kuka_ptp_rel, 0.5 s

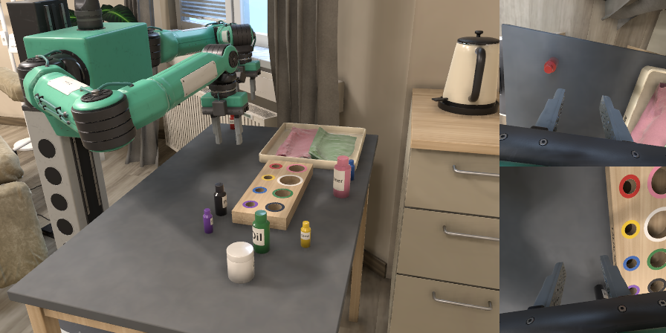R joints 89 37 -82 115 -90 96 -12, 511 -121 938, 6 0 -100, 100 0 6, 46. L joints 83 73 -75 134 93 -96 -29, 412 316 930, 4 0 -100, 100 0 4, 46. Torso joints 539. Base. Camera 916 -1163 1355, -29 87 -41, 95 30 -4

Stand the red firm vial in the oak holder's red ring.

R: PTP_REL {A1 -1.29, A2 9.79, A3 1.17, A4 4.49, A5 2.06, A6 0.59, A7 -5.15}
L: PTP_REL {A1 -4.24, A2 5.45, A3 -1.68, A4 5.55, A5 -2.39, A6 3.37, A7 -0.01}
